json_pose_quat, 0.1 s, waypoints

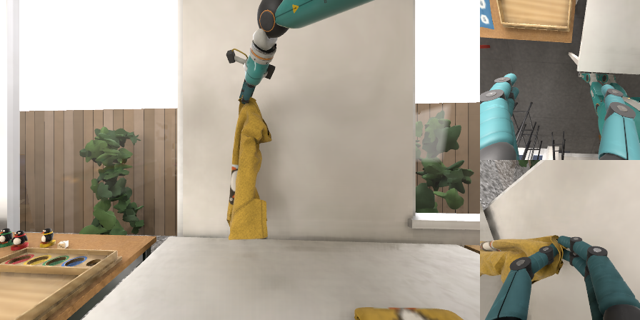R 740 17 530, 89 28 -37, 43 -20 88, 0, tips 0 -7 145, 12 5 147, -12 4 147. L 322 466 381, 0 0 -100, 0 -100 0, 126, tips 0 75 145, 12 -74 147, -12 -74 147. Base. Head 3 0. Camera 198 5 329, 100 5 0, 5 -100 0
{"right": {"position": [0.740, 0.017, 0.530], "rotation": [0.257, 0.591, 0.579, 0.500], "gripper": 0.000, "thumb": [0.000, -0.007, 0.145], "index": [0.012, 0.005, 0.147], "middle": [-0.012, 0.004, 0.147]}, "left": {"position": [0.322, 0.466, 0.381], "rotation": [0.001, -1.000, 0.001, 0.000], "gripper": 0.126, "thumb": [0.000, 0.075, 0.145], "index": [0.012, -0.074, 0.147], "middle": [-0.012, -0.074, 0.147]}, "base": [0.000, 0.000, 0.000], "head": [0.054, 0.001]}

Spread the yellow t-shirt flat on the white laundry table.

{"right": {"position": [0.752, 0.015, 0.520], "rotation": [0.300, 0.558, 0.592, 0.498], "thumb": [0.000, 0.019, 0.130], "index": [0.012, -0.015, 0.136], "middle": [-0.012, -0.016, 0.136]}, "left": {"position": [0.321, 0.466, 0.381]}, "head": [0.053, 0.007]}
